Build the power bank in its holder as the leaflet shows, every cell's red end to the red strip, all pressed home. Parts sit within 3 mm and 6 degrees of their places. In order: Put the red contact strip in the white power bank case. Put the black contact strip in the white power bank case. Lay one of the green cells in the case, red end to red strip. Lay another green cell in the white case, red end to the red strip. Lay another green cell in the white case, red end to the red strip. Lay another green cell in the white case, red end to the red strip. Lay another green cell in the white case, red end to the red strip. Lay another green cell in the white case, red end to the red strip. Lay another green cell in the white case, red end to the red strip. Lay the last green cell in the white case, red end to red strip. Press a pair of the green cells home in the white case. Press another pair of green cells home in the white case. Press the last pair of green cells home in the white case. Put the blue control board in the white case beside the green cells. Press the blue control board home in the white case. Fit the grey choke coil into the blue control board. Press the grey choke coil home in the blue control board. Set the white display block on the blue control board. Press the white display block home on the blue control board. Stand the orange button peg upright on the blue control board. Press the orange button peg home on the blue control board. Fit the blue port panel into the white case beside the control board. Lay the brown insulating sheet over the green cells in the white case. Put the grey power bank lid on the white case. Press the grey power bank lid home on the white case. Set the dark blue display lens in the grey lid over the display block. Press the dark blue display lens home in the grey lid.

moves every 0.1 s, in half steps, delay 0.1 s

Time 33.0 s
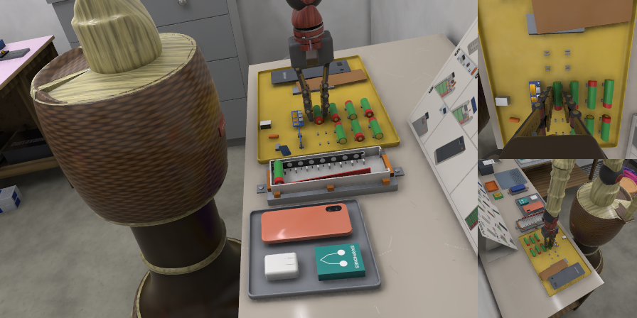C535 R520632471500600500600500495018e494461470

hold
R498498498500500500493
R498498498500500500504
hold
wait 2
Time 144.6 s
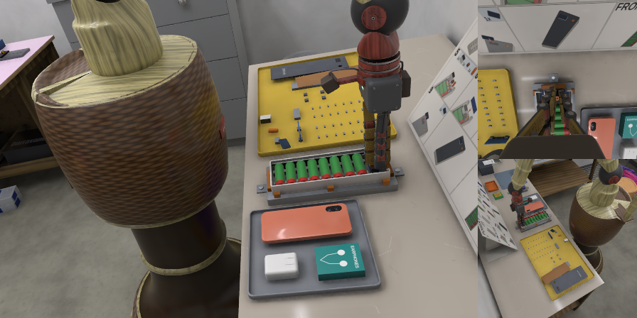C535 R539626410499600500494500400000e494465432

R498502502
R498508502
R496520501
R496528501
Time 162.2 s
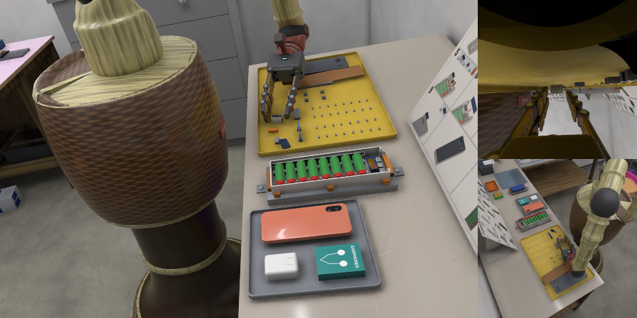C535 R497630475471531410595500469040e494508521

R503474512
R499468506506508499500
R494470493515520494500
R495478489529540485500
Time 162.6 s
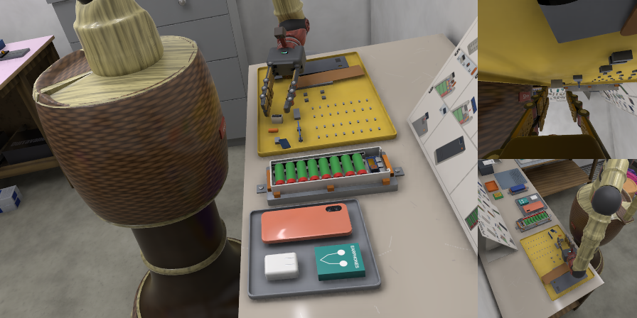C535 R497626477467534412594500465040e494500517

R494488491540558477500
R497492495542566470500
R495494497541568466500
R496494499536568459500
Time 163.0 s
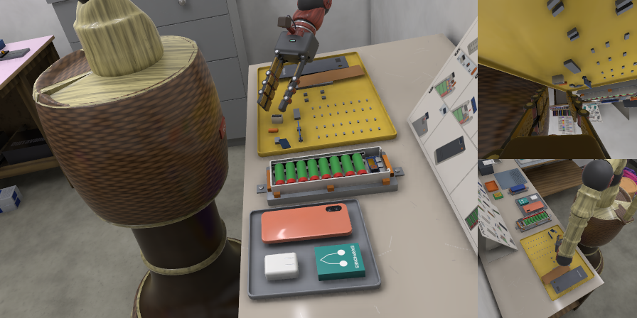C535 R496624475446563445571499430040e494481494

R497494497530568454500
R499496496524566451500
R501496496517566451480
R499496494511566448500
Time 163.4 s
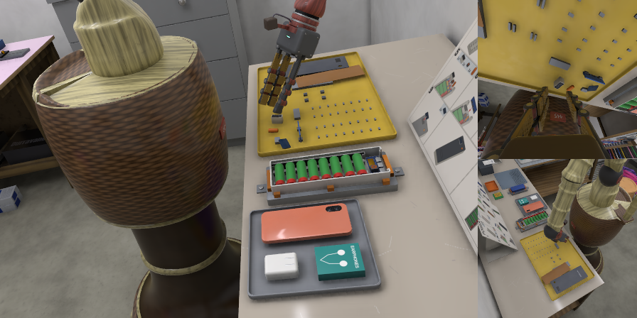C535 R496624475456589486528499404040e481465476

R500494492506566445500
R500494490498564447500
R499496488494558454500
R501498494496534472500
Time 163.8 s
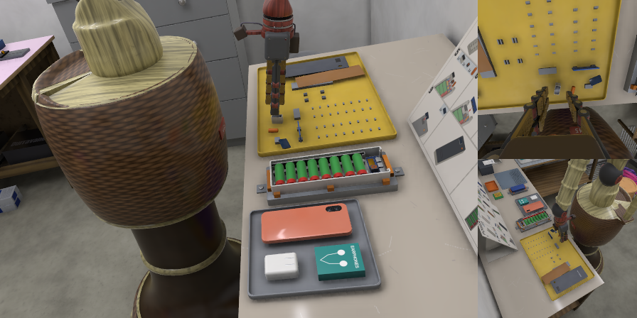C535 R496623473491600501479499402036e463456470

R502498498498512490500
hold
hold
R496496499
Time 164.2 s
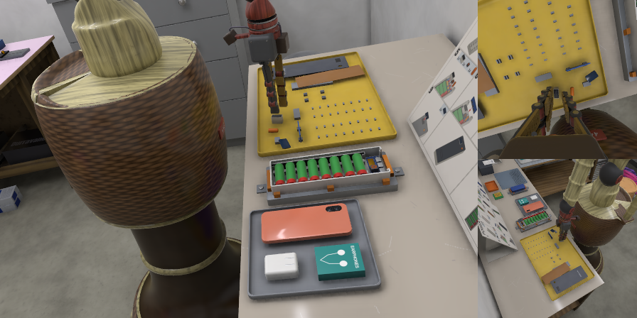C535 R497624473499600500469500405020e461456470

hold
hold
hold
hold
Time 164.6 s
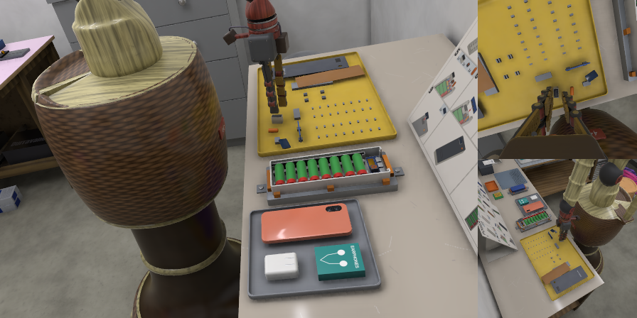C535 R496623473499600500469499405020e461456470

R500514500e525508502
R499526504500498498500
R498526502
R498516500
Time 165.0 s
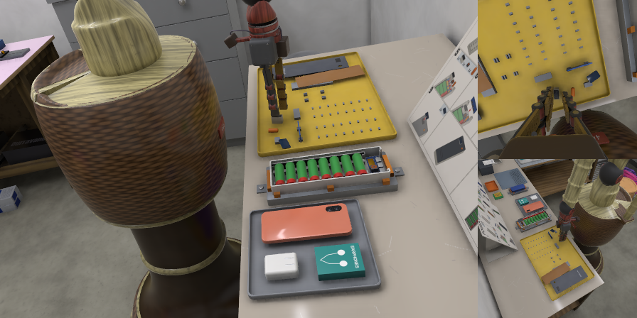C535 R497627473500600499470499405020e466459471

R498510498
R498504498
R498500498
hold
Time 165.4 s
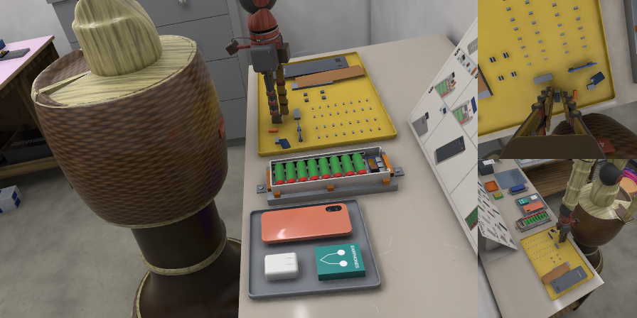C535 R497630473500600499470499405020e467460471

R500498498502500500488
hold
R498498498500500500500
hold
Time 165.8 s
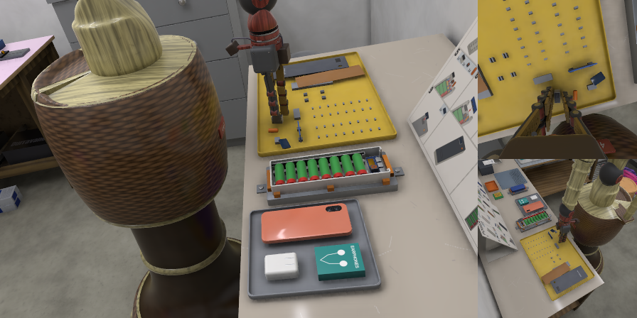C535 R497630473500600500470500405017e468460471

hold
hold
hold
hold
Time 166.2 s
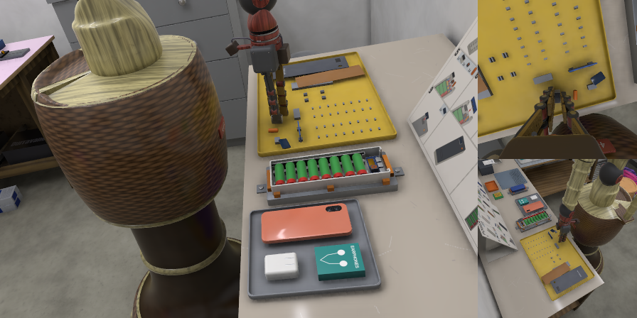C535 R497630473500600500470500405012e468460471

hold
R500496498500500500492
hold
hold
hold
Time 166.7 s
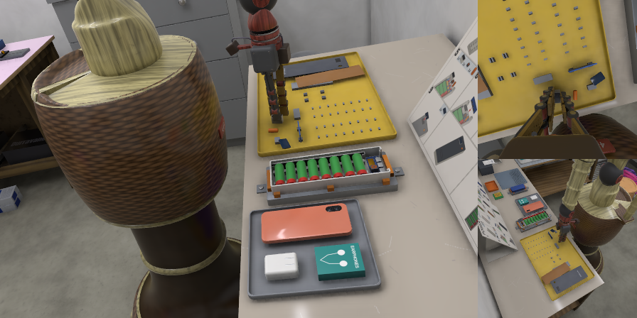C535 R497630473500600500470500405012e468460471

hold
hold
R498486498
R498472498
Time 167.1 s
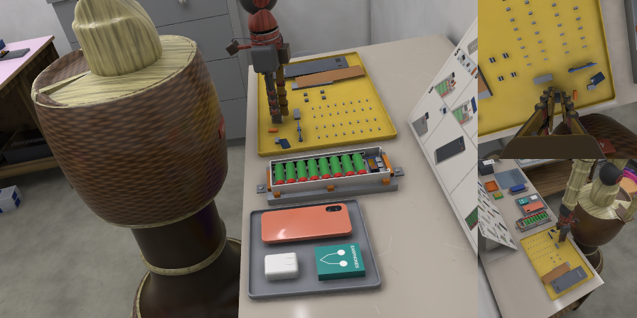C535 R497630473500600500470500405012e467460471

R498446498
R502428491500504500500
R527432457500522500500
R553452418500542502500
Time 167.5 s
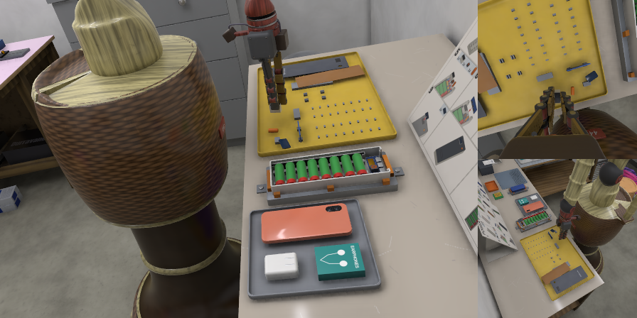C535 R498618472501600500467500406012e458451468

R572474393500564502500
R576492386498582500500
R576498386496590499500
R575500386496590499500
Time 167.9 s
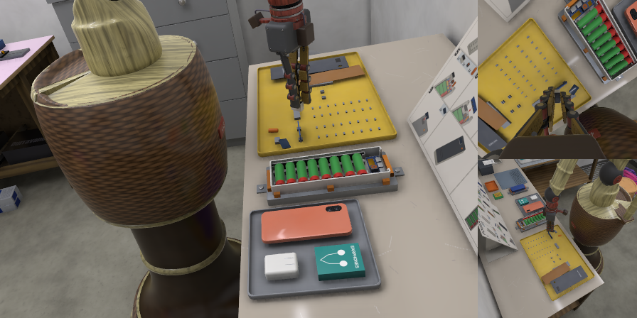C535 R513614450499600501426500433012e465453457

R575498386498588498500
R573500387498584498500
R567502397498568498500
R556508413498548498500
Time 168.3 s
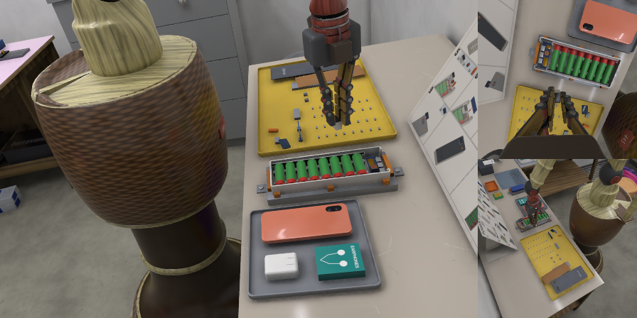C535 R529614427500600501401500489012e475459446

R541514437498526498500
R526518459
R510512479
R503502493
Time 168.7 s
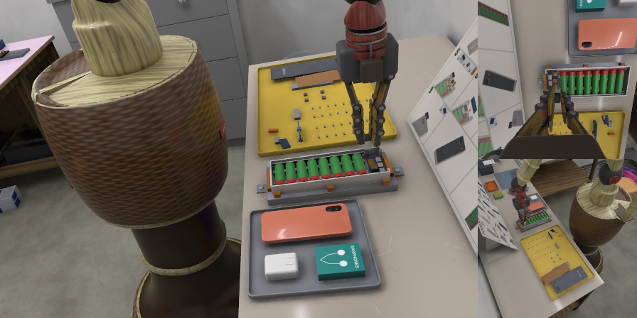C535 R537618415500600500400499505012e480464440

hold
hold
hold
R498498500
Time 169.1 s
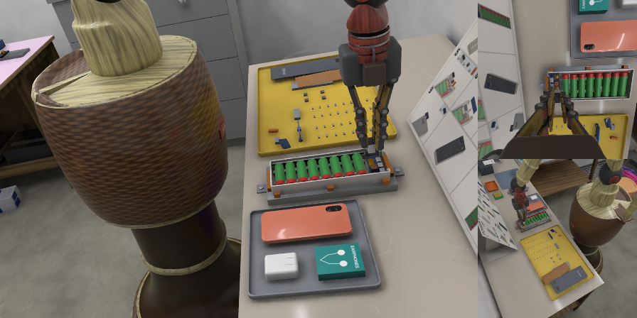C535 R537618414500600500400500505012e480464440

hold
R498498502
hold
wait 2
R498504502
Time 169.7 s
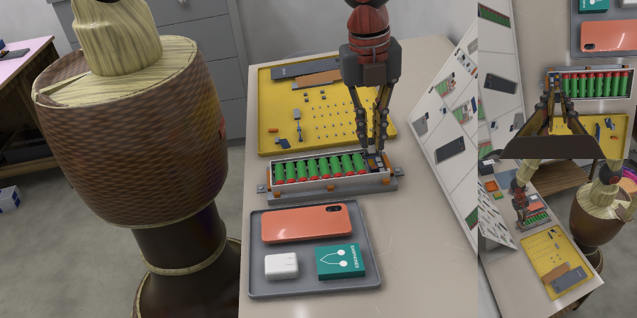C535 R537618415500600500400500505012e480464440

R501512504502502502500
R501522504
R500526502
R496522501
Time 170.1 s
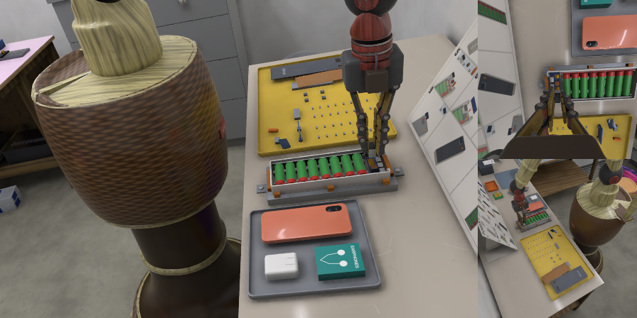C535 R538623415499600501400499506012e483467439

R496514501
R498508500
R498504500500500498510
R498500500500500498506
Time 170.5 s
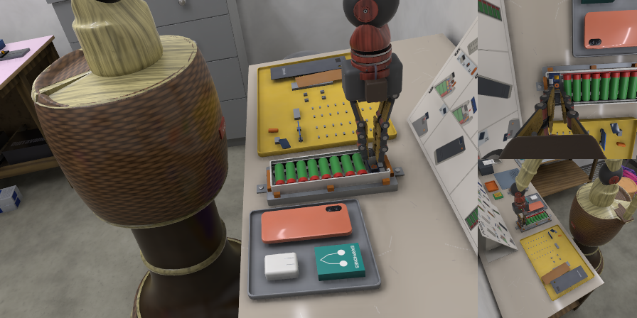C535 R537625415500600501400500506012e484469439

hold
hold
hold
hold
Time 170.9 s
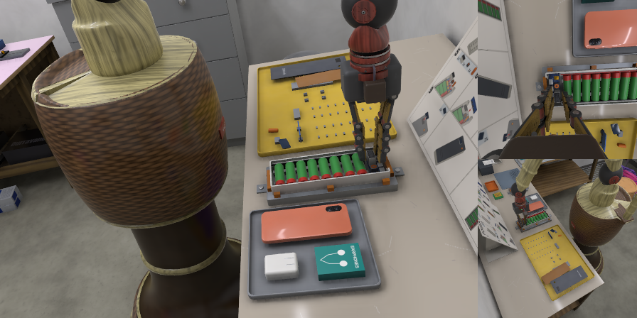C535 R537625415500600501400500506017e484469439

hold
hold
R498488500
R498480500500500500482
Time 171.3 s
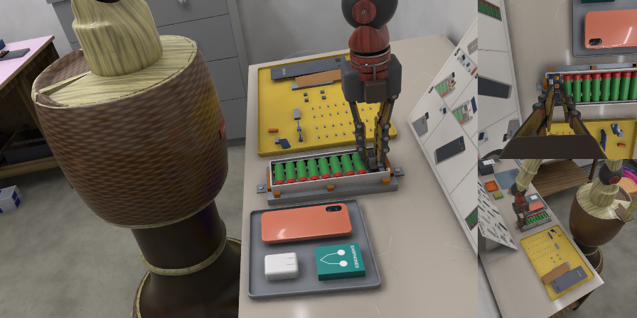C535 R537625415500600501400500506018e484468439

hold
R497498503
hold
hold
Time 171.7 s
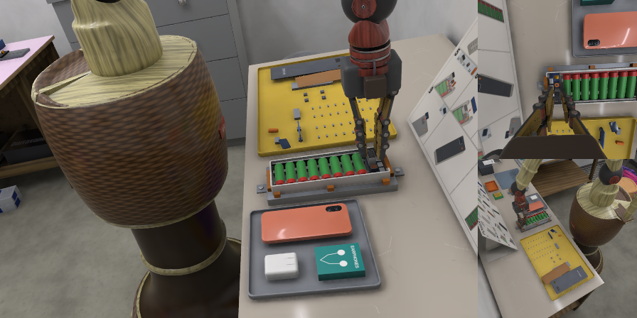C535 R537624415500600501400500506011e484468439

hold
hold
R498502500
R498508500
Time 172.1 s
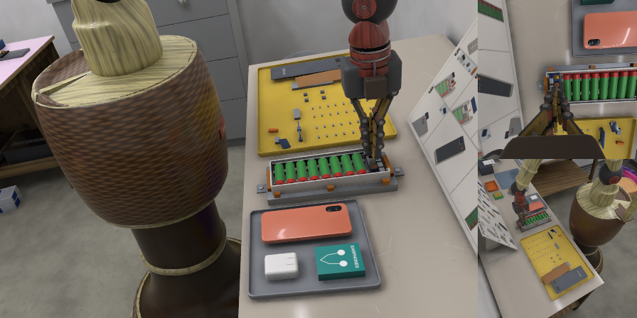C535 R537624415500600501400500506000e484468439

R496520501
R496528501
R496532501
hold
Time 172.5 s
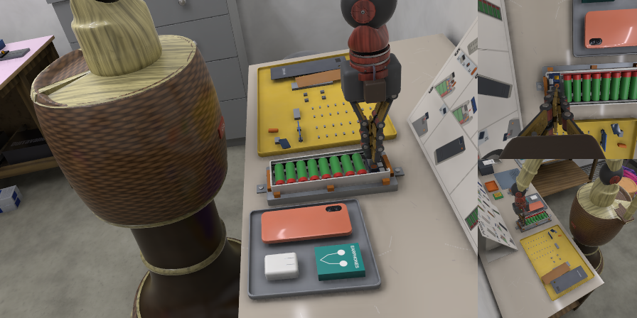C535 R537625415500600501400500506000e485469438

R496516501
R496502501
R498500500
hold
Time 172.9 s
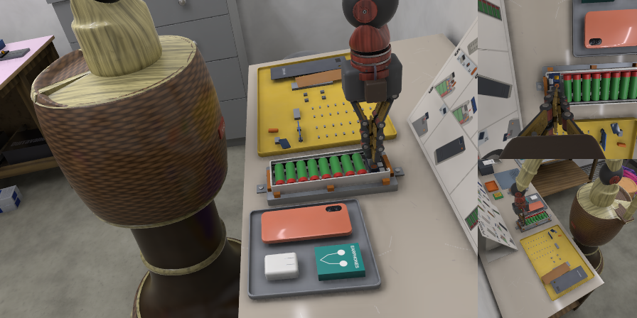C535 R538625415499600501400499506000e485469439

R496500501
hold
R496498501
R496488499
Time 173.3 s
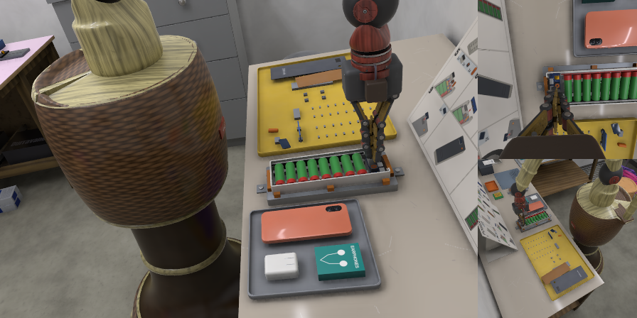C535 R538625415500600501400500506000e484469439

R492474500498496500511
R482462512498482500500
R470460531500462500500
R464470541500436500500
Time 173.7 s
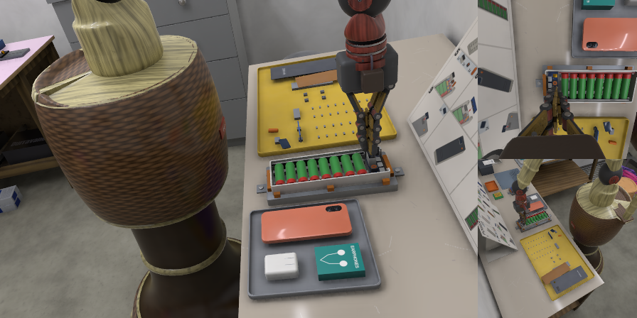C535 R534619418500600500400500492000e480463442

R466484541500416500500
R469494536500406502500
R472496531500402502500
R472498529500402500500
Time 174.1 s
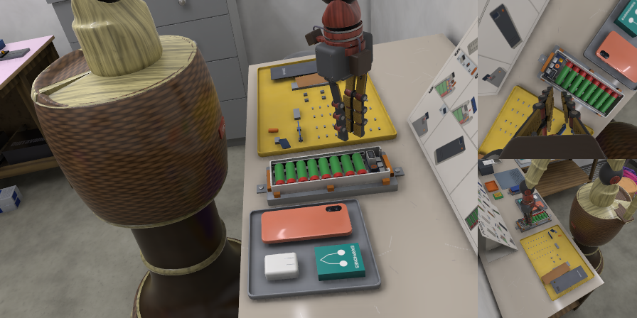C535 R527617426500600500427499432017e476459446

R470498529500402500500
R470498531500404500500
R472498531500404502500
R472498531500402502500
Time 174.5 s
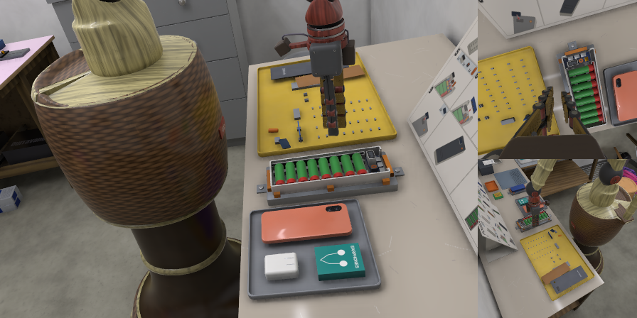C535 R522617433500600499490499400017e473457450

R472498531500402500500
R472498531500404500500
R470498529500404500500
R472498529500402500500
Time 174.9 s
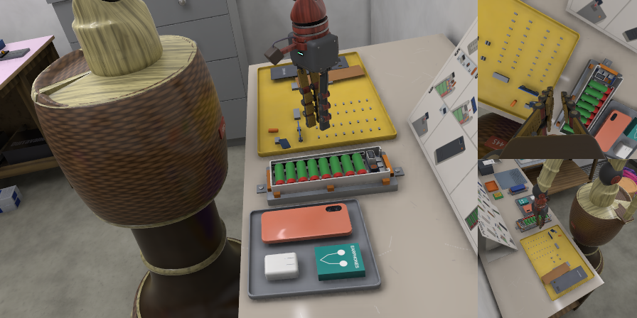C535 R516618439500600499559499419017e470455453

R472500531500402500500
R472498531500402502500
R472498529500404502500
R472498529500404500500
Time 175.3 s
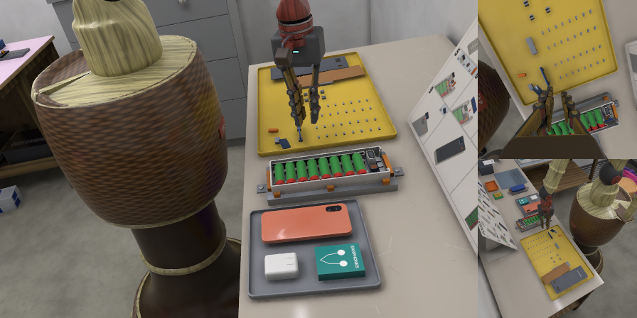C535 R510618446500600499598500479017e467453456

R470500531500402500500
R470500531500402502500
R470500529500404502500
R472500529502404500500
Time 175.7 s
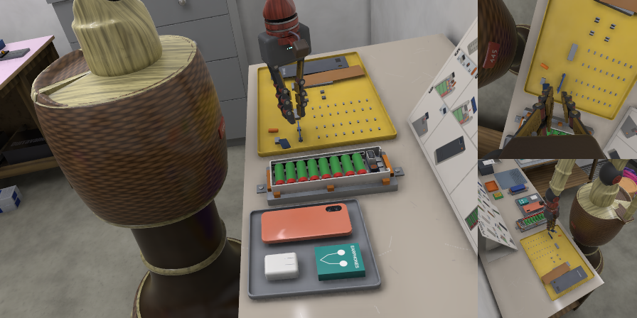C535 R504618453500600499587500549017e465452460

R468504532502404500500
R463512537500408502500
R460520542500420502500
R472530529502450500500
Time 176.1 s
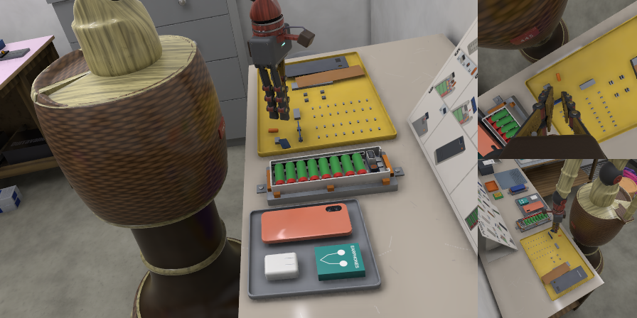C535 R497621461500600499538501592017e465453464

R487536513502480500500
R496524501
hold
R498498498
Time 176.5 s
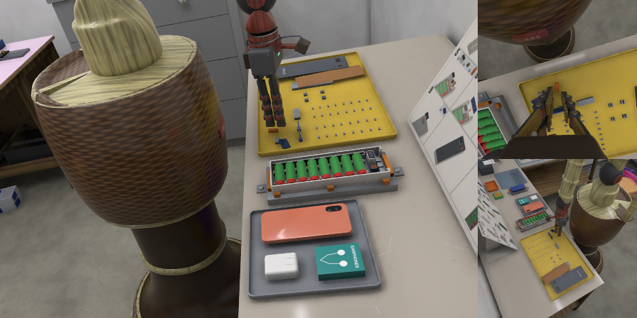C535 R496627462500600500530500596017e469456464

hold
R498500500
R500512498
R500524498
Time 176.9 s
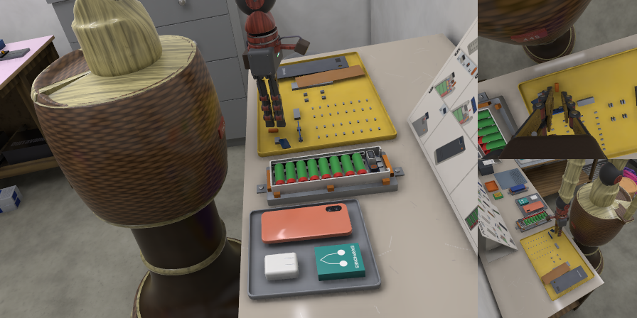C535 R496628463500600500530500595017e470457464

R500524498
R498516498
R498508498
R498504498
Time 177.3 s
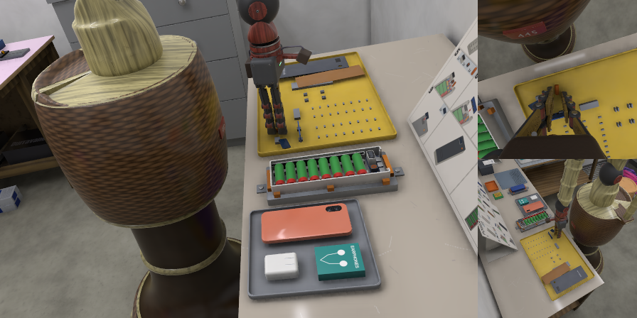C535 R496632463500600500530500595017e473461464

hold
hold
R500498498500500500490
hold
hold
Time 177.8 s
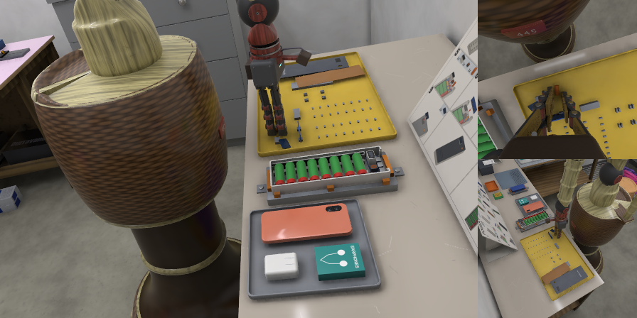C535 R496633463500600500530500595017e474462464

hold
hold
hold
hold
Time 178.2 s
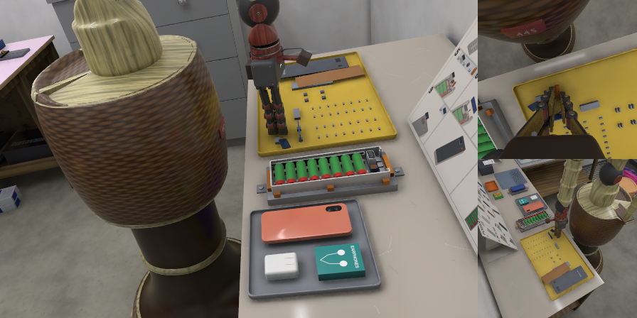C535 R496633463500600500530500595009e474462464

R498498498500500498497
hold
R498496498500500500500
hold
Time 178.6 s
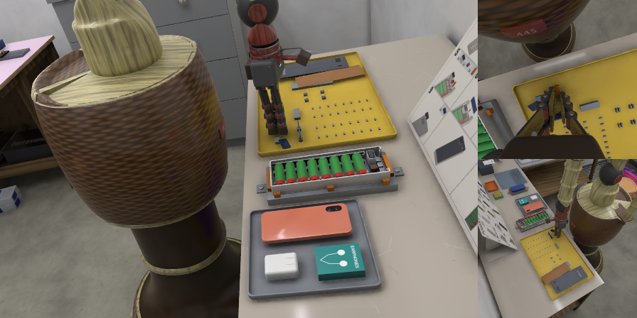C535 R496633463500600500530500595009e474461464

hold
R498498500
hold
R498498498
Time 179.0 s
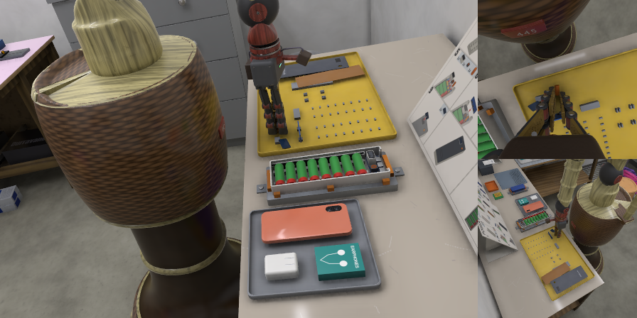C535 R496633463500600500530500595008e474461464

hold
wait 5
R497496497
hold
hold
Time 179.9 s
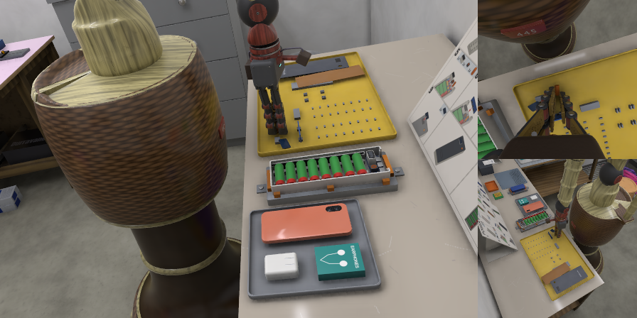C535 R496633462500600500530500595008e473461464

hold
R500488500
R498476500
R498472500499506494500
R496478501497512488500
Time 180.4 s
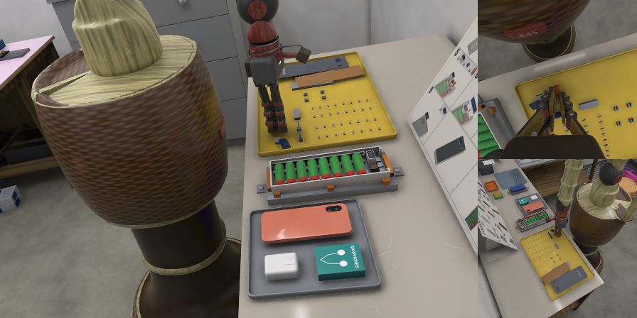C535 R496630463501600500530500595008e470458464

R496486501495516487500
R498490500495518487500
R500494500493518487500
R500496498493518487500
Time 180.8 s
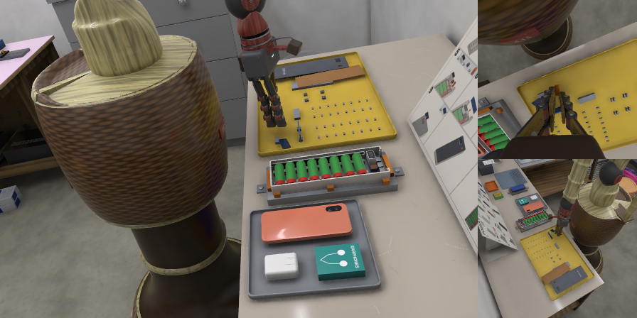C535 R495628463510599495542500591008e452461467

R500496498495518487500
R500494498493520487500
R502494498491520486500e448522506
R500496498491520486500e487504507
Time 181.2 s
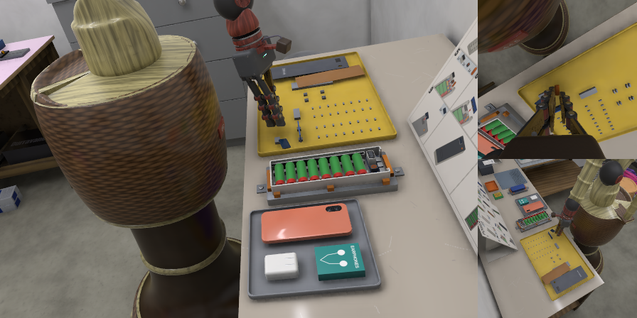C535 R496627463518598488554501584008e435467468

R498498500491520486500e504498509
R500496500488524484500e511498512
R500494500488526482500
R498494500486526483500
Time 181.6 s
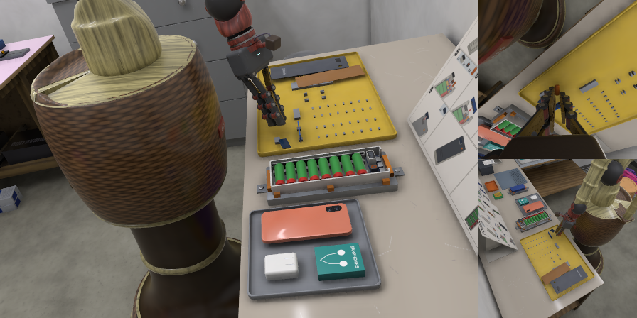C535 R496627463526594476567501575008e437467471

R498494498481532480500
R500494498477538479500
R498496500475540479500
R496496501473540482500
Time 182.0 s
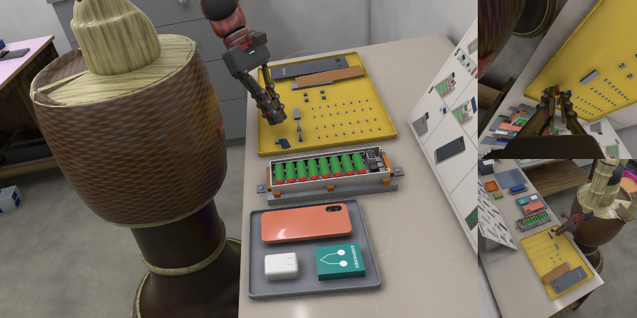C535 R496626463530584455583501556008e445471480

R496494499474538485500
R496494499475536487500
R495496497473536490500
R495496497470538493500
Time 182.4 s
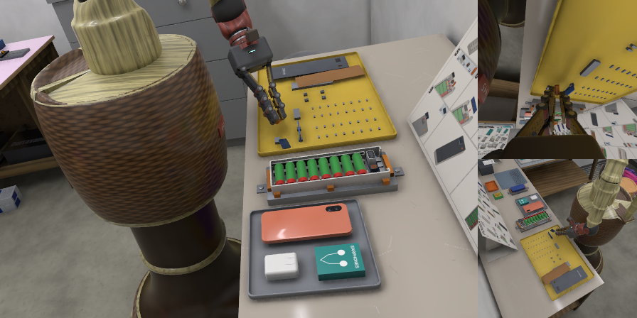C535 R496625463522569432595500531008e455480492

R496496499468540493500
R494496499466540495500
R494494499467540497500
R494494499467542499500
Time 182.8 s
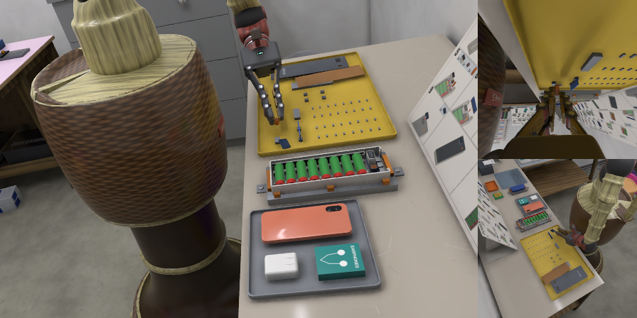C535 R495625463501549413600500502008e468494503

R494496499468540503500
R492496502469540507500
R492496502477530505500
R496496501488514503500
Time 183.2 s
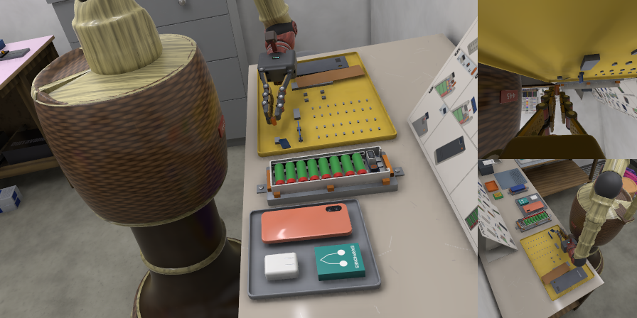C535 R494624464473527408596500472008e481509506

hold
hold
hold
R501512496
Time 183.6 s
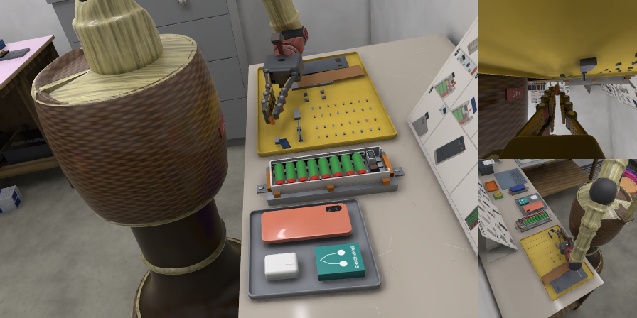C535 R494624464470524408595500469008e482510506

R501526494500498500500
R499526494
R498518498
R498510498
